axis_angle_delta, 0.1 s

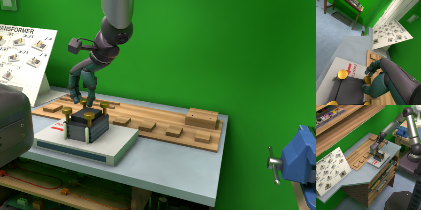R 484 68 109, 1 0 -100, 29 96 0, 31, tips 15 24 124, 24 69 126, 6 70 126, -10 40 66, -21 39 60. Base. Camera -103 -341 361, 89 29 -34, 33 -94 6

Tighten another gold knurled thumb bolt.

position: 0.2 -0.3 0.0; rotation: 0.01 0.01 1.00 34.0; gripper: 3.1; thumb: 0.0 0.0 0.0; index: 0.0 0.0 0.0; middle: 0.0 0.0 0.0; ring: 0.0 0.0 -0.1; little: 0.0 0.0 0.0
base: 0.0 0.0 0.0
